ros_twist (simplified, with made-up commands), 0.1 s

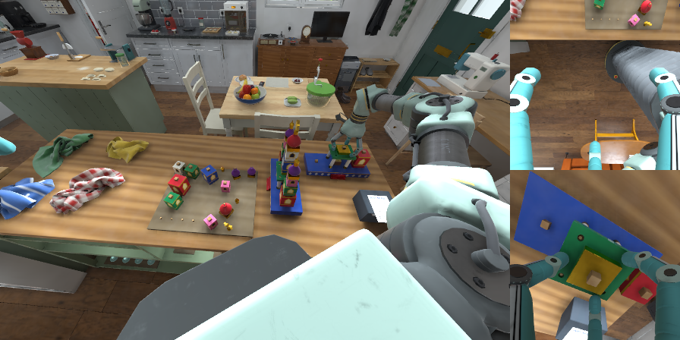R 444 -666 133, -3 -3 -100, -49 -87 4, 77, tips 0 -46 147, 41 23 146, -40 23 147. L 371 258 532, 0 0 -100, 0 -100 0, 142, tips 0 82 147, 71 -41 147, -71 -41 147. Base. Head -26 49. Camera 95 -35 669, 58 -28 -76, -44 -90 0

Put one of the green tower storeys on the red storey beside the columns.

right_twist: {linear: {x: 0.001, y: 0.026, z: 0.059}, angular: {x: 0.00, y: 0.00, z: 0.00}}
right_gripper: {position: 0.076}
right_thumb: {thumb_x: 0.000, thumb_y: 0.000, thumb_z: 0.000}
right_index: {index_x: 0.000, index_y: 0.000, index_z: 0.000}
right_middle: {middle_x: 0.000, middle_y: 0.000, middle_z: 0.000}
left_twist: {linear: {x: 0.000, y: 0.000, z: 0.000}, angular: {x: 0.00, y: 0.00, z: 0.00}}
left_gripper: {position: 0.142}
left_thumb: {thumb_x: 0.000, thumb_y: 0.000, thumb_z: 0.000}
left_index: {index_x: 0.000, index_y: 0.000, index_z: 0.000}
left_middle: {middle_x: 0.000, middle_y: 0.000, middle_z: 0.000}
cmd_vel: {linear: {x: 0.000, y: 0.000}, angular: {z: 0.00}}
head: {pan: 0.00, tilt: 0.00}
